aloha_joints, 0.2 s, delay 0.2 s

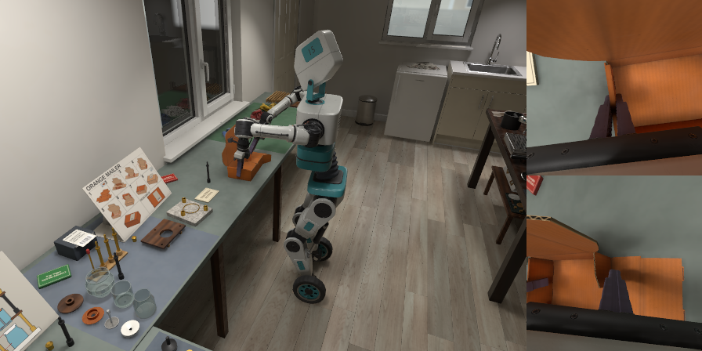R joints 82 56 -106 112 -109 40 -104, 480 -154 44, 33 40 -86, -16 -87 -47, 0. L joints 99 22 -122 101 -95 59 -102, 464 92 36, 15 0 -99, -4 -100 -1, 9. Torso joints 354. Base. Camera -144 1741 1064, 23 -83 -51, -96 -27 1
[1.734, 0.382, -2.125, 1.756, -1.664, 1.032, -1.785, 0.07, 1.425, 0.985, -1.843, 1.958, -1.908, 0.706, -1.813, 0.00, 0.354, 0.000, 0.000, 0.000]

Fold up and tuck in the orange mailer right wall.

[1.704, 0.371, -2.134, 1.732, -1.670, 1.011, -1.793, 0.03, 1.412, 1.121, -1.837, 1.953, -1.622, 0.665, -2.068, 0.00, 0.353, 0.000, 0.000, 0.000]
